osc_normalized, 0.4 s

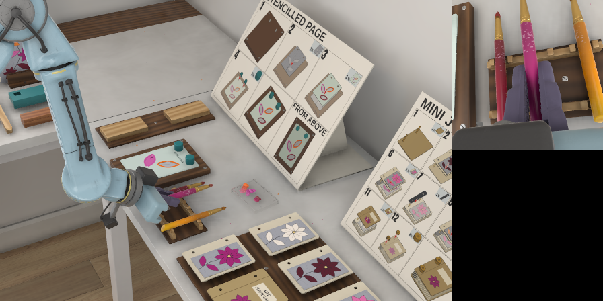R 555 -67 41, 84 -1 -55, -2 -100 -1, 10. Camera 87 -1064 935, 42 70 -58, 86 -50 2

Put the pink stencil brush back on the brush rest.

[-0.001, -0.021, -0.102, 0.006, -0.029, -0.006, 0.33]
